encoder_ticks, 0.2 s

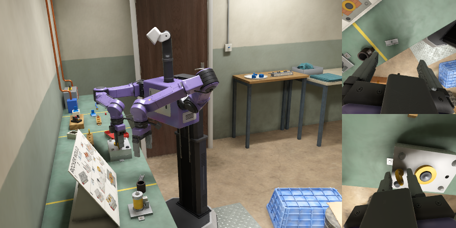R joints 92 18 89 99 -54 -109 122, 449 16 91, 0 -1 -100, -10 -100 1, 36. L joints 152 47 26 116 -36 -79 -7, 463 270 141, 0 0 -100, -93 -37 0, 94. Torso joints 732. Base. Camera 1205 1410 755, -60 -74 -31, -77 64 -4
3091,2256,3064,3179,1432,806,3435,36,3783,2587,2340,3367,1634,1149,1973,94,732,0,0,2048

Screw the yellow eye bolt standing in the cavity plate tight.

3085,2263,3069,3165,1432,800,3395,36,3781,2586,2340,3366,1633,1149,1972,94,732,0,0,2048
